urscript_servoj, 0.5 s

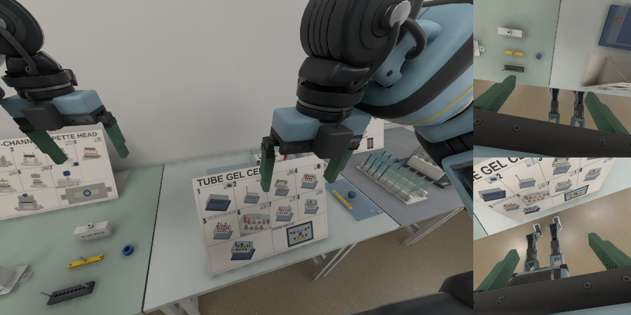R joints 118 36 -61 120 -63 115 -88, 331 -154 1211, 0 0 -100, 0 -100 0, 110. L joints 123 42 -74 95 -76 114 -123, 469 239 1213, 0 0 -100, 0 -100 0, 110. Torso joints 471. Base. Camera 155 -14 1405, 79 -13 -60, -17 -99 0
servoj([2.0630, 0.6301, -1.0590, 2.0954, -1.0964, 2.0106, -1.5301]) # right
rq_move(0) # right
servoj([2.1383, 0.7388, -1.2880, 1.6504, -1.3273, 1.9978, -2.1489]) # left
rq_move(0) # left
set_torso([0.471])
set_base([0.000, 0.000, 0.0000])

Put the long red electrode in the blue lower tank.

servoj([2.1382, 0.7383, -1.2884, 1.6487, -1.3276, 1.9983, -2.1502]) # left
set_base([0.060, -0.079, 0.1209])
